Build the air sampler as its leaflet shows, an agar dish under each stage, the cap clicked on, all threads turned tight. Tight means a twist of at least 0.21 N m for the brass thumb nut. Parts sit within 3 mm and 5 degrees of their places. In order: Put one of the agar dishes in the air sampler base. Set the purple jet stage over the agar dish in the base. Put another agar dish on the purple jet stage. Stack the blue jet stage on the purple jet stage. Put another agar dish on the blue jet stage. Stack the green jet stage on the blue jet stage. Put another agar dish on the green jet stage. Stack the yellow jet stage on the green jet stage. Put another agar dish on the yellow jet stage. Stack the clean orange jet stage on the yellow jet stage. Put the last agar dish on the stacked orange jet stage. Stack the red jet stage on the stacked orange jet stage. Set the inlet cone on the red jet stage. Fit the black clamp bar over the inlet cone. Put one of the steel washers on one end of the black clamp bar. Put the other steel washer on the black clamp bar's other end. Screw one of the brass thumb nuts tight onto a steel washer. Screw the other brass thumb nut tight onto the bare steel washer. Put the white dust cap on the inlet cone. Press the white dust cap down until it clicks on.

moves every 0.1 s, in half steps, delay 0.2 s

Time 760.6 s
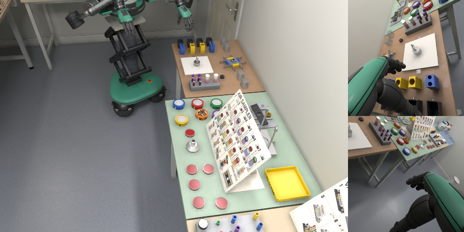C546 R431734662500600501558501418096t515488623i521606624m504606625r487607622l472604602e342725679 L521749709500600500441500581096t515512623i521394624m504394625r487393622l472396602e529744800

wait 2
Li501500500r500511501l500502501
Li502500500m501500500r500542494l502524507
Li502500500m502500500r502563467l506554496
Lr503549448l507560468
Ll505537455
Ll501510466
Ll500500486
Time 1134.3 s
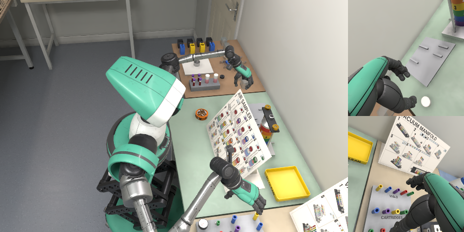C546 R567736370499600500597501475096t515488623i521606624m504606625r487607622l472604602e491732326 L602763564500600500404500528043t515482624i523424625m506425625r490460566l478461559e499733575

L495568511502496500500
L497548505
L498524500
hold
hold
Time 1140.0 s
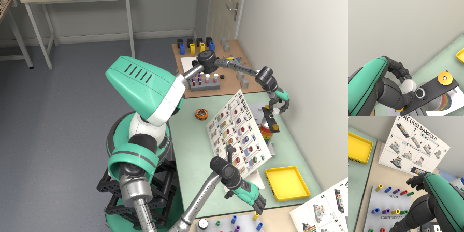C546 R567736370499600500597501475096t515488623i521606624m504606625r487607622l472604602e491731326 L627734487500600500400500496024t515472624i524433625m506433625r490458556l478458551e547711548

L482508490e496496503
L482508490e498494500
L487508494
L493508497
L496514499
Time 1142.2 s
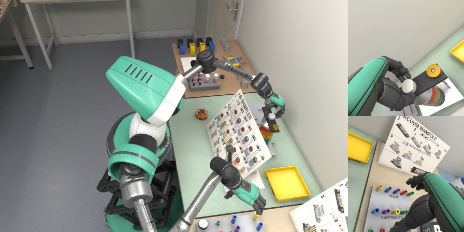C546 R567736370499600500597501475096t515488623i521606624m504606625r487607622l472604602e491732326 L622741485500600500400500496031t515476624i524430625m506430625r490457556l478458551e546712549

Lr500503504l501503504
L500496500r500502504l501502503
L500494500l501501503
L498486500
L498478500r500499501l500500502
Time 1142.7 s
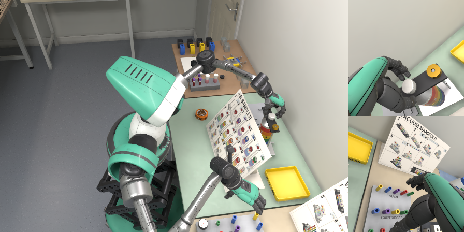C546 R567736370499600500597501475096t515488623i521606624m504606625r487607622l472604602e491732326 L622741485500600500400500496042t515482624i524425625m506425625r490460562l478461557e546712549

L502470502r500499501
L503468504
L500478502
hold
L500498500
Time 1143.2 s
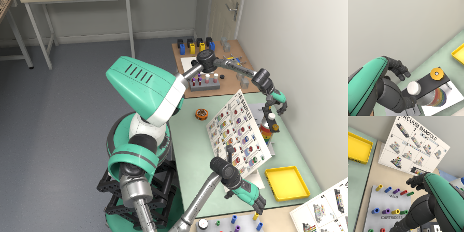C546 R567736370499600500597501475096t515488623i521606624m504606625r487607622l472604602e491732326 L623735485500600500400500496042t515482624i524425625m506425625r490460566l478461560e546710548

hold
Li500499500
Lt515494501i500489500m500495501r500500502
Lt541473493i502467496m500479503r500500517l501500504
Lt551452477i502445482m500453498r497473548l497492530
Lt535438461i502451476m499440485r493422545l487456544
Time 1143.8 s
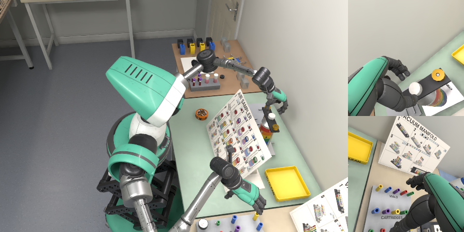C546 R567736370499600500597501475096t515488623i521606624m504606625r487607622l472604602e491732326 L623733485500600500400500496045t525479625i524417626m506421626r490460567l478461560e546710548

Lt497437455i500472481m498453480r493403513l479424522
Lt485459469i500489491r496426483l485428494
Lt490484488i500493493m499490491r500475487l495465487
Lt498501502i497507506m500501501r500497497l500489491
Lt499515510i491537524m499543518r501525514l501504503
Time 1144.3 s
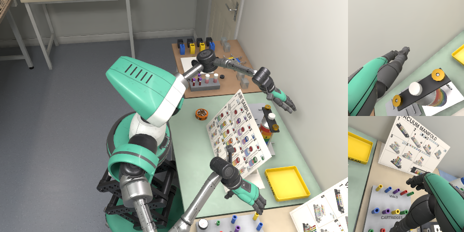C546 R567736370499600500597501475096t515488623i521606624m504606625r487607622l472604602e491732326 L623733485500600500400500496026t559398575i526360601m504354609r482361604l460385593e546710548

Lt490528513i491568526m500589503r504568511l506539514
Lt478539507i496575512m502592464r506591477l515573496
Lt469542496i499548500m503554451r506567452l516568467
Lt475531493i500521497m502515468r503526455l505537460
Lt486518497i499505499m501502489l505507474
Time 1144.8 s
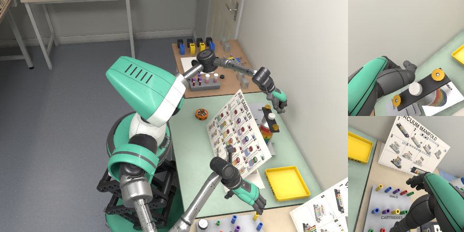C546 R567736370499600500597501475096t515488623i521606624m504606625r487607622l472604602e491732326 L623733485500600500400500496000t541431588i517437628m505451596r488449601l473442597e546710548

Lt495503496i500503499m500501495r500500492l503500491
L500502500t498502498i501505498m500500497r500500497l501499496
L496508501l501500498
L492514501
L494516501
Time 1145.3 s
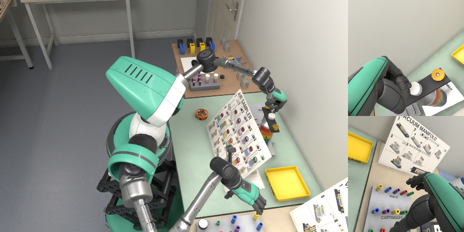C546 R567736370499600500597501475096t515488623i521606624m504606625r487607622l472604602e491732326 L623734485500600500400500496000t522454580i517451625m506456574r490460566l478461560e546710548

L498516500
L500516500
L500518500
L498524500500500502500i499495502
L498530500i499499501
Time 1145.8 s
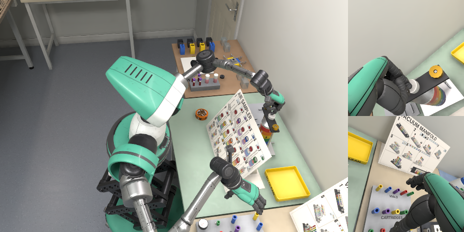C546 R567736370499600500597501475096t515488623i521606624m504606625r487607622l472604602e491732326 L622737485501600500400501496000t521456580i518453624m506456574r490460566l478461560e546711550

L500530500i499495502
L500528500i500498501
L500516500
L500502500e499488496
L504486501i499497501e501486494
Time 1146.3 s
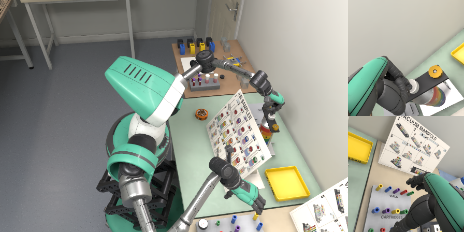C546 R567736370499600500597501475096t515488623i521606624m504606625r487607622l472604602e491732326 L622738485502600499400502496000t521456580i518454624m506456574r490460566l478461560e546712550

L506472501i499497501
L504474499
Li500501500
L500496500
hold
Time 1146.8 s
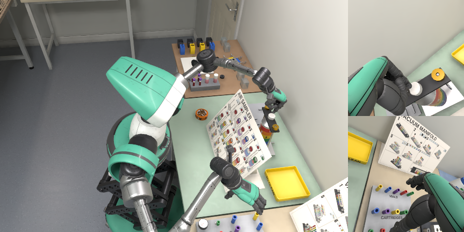C546 R567736370499600500597501475096t515488623i521606624m504606625r487607622l472604602e491732326 L623734485500600500400500496000t521456580i517451625m506456574r490460566l478461560e546710548

hold
hold
L497488519500502500500
L494476539500506500500
L489468564500508500500
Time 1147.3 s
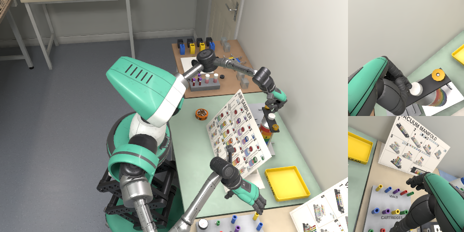C546 R567736370499600500597501475096t515488623i521606624m504606625r487607622l472604602e491732326 L623733486500600500400500496000t521456580i517453624m506456574r490460566l478461560e546709548

L485468581500512500500
L481470594500514500500
L478474600500514500500
L476480602500514500500
L476488602500516502500
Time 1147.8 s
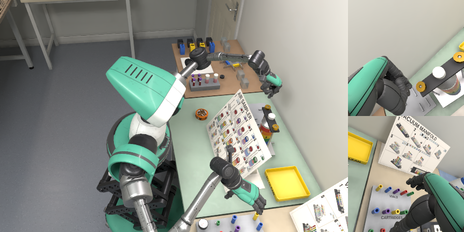C546 R567736370499600500597501475096t515488623i521606624m504606625r487607622l472604602e491732326 L619726503500600500400500505000t521456580i517453624m506456574r490460566l478461560e538712557

L477492596500514502500
L478496584500512500500
L483498565500510500500
L488500546500508500500
L493500523
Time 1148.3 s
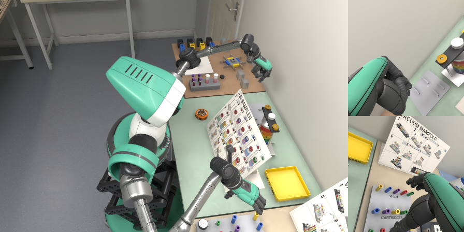C546 R567736370499600500597501475096t515488623i521606624m504606625r487607622l472604602e491732326 L612723531500600500402500519000t521456580i517453624m506456574r490460566l478461560e525719567

hold
hold
hold
Lt500500502i500497501m500500501
Lt499502518i499482504m499499512
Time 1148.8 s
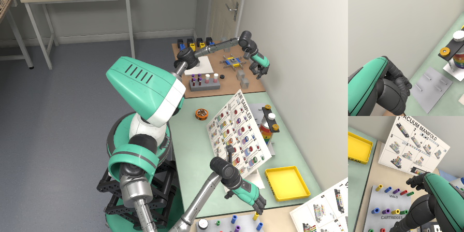C546 R567736370499600500597501475096t515488623i521606624m504606625r487607622l472604602e491732326 L611723535500600500402500522000t521456580i517453624m506456574r490460566l478461560e522720568

Lt496519538i501464504m499491532
Lt495542540i503457501m499463546
Lt495551523i505462496m501441536l501500500
Li504476495m501456516
Lt499518498i504489497m501473502
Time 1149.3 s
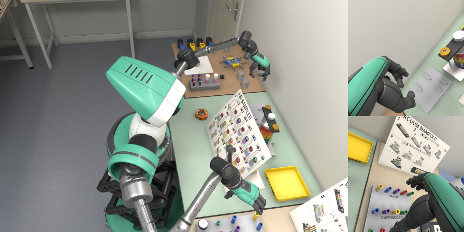C546 R567736370499600500597501475096t515488623i521606624m504606625r487607622l472604602e491732326 L611723535500600500402500522047t517484624i519411628m505434618r490460566l478461560e522720568

Lt500507498m500489499
hold
Lm500498500
hold
hold
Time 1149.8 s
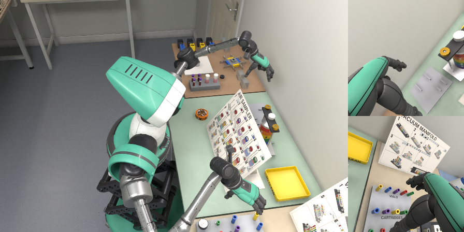C546 R567736370499600500597501475096t515488623i521606624m504606625r487607622l472604602e491732326 L611723535500600500402500522096t515512623i524395624m506394625r490460566l479461560e522720568

hold
hold
hold
hold
hold
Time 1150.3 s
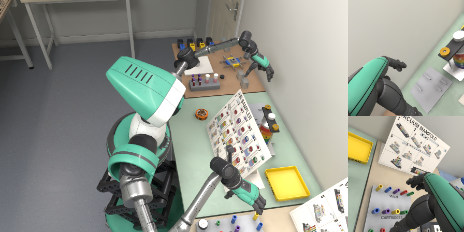C546 R567736370499600500597501475096t515488623i521606624m504606625r487607622l472604602e491732326 L611723535500600500402500522096t515512623i524394624m506394626r490460566l479461560e522720568

hold
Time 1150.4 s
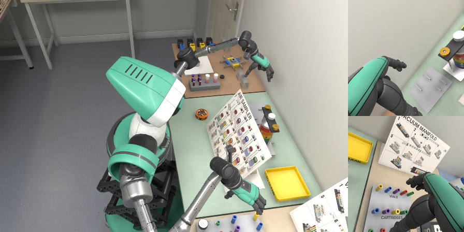C546 R567736370499600500597501475096t515488623i521606624m504606625r487607622l472604602e491732326 L611723535500600500402500521096t515512623i524394624m506394626r490460566l479461560e522720568

hold
hold
hold
hold
hold
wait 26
done
